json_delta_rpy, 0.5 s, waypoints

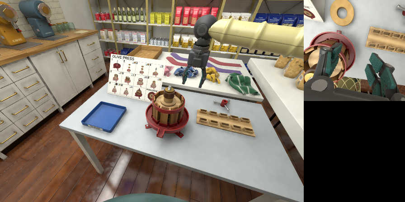R 703 -85 1029, 0 0 -100, -23 -97 0, 67. Head 11 40. Camera 134 15 1353, 75 14 -64, 19 -98 0

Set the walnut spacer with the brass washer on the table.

{"arm": {"position": {"x": -57.0, "y": 91.8, "z": 39.6}, "rotation": {"roll": 0.1, "pitch": 0.3, "yaw": -2.0}, "grip": 0.63}, "head": {"pan": 0.1, "tilt": -0.1}}
